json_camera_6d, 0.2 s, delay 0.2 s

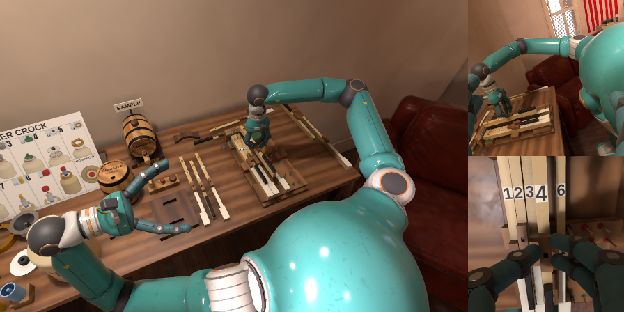R 89 -45 1056, 5 64 76, 91 -34 23, 8, tips 0 -13 145, 12 12 147, -12 12 146. L -133 87 589, 90 -28 33, 38 88 -30, 126, tips 0 75 145, 12 -74 147, -12 -74 147. Base. Camera 893, 0 -66 -75
{"right": {"position": [0.089, -0.045, 1.056], "rotation": [-0.410, -0.684, 0.603, 0.911, -0.344, 0.229], "gripper": 0.008, "thumb": [0.000, -0.013, 0.145], "index": [0.012, 0.012, 0.147], "middle": [-0.012, 0.012, 0.146]}, "left": {"position": [-0.133, 0.087, 0.589], "rotation": [0.206, -0.395, -0.896, 0.376, 0.877, -0.300], "gripper": 0.126, "thumb": [0.000, 0.075, 0.145], "index": [0.012, -0.074, 0.147], "middle": [-0.012, -0.074, 0.147]}, "base": [0.000, 0.000, 0.000]}

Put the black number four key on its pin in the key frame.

{"right": {"position": [0.087, -0.043, 1.058], "rotation": [-0.409, -0.685, 0.603, 0.911, -0.344, 0.228], "gripper": 0.000, "thumb": [0.000, -0.001, 0.140], "index": [0.012, 0.002, 0.143], "middle": [-0.012, 0.003, 0.143]}, "left": {"position": [-0.132, 0.087, 0.589], "rotation": [0.205, -0.395, -0.896, 0.376, 0.877, -0.300], "gripper": 0.126, "thumb": [0.000, 0.075, 0.145], "index": [0.012, -0.074, 0.147], "middle": [-0.012, -0.074, 0.147]}, "base": [0.000, 0.000, 0.000]}
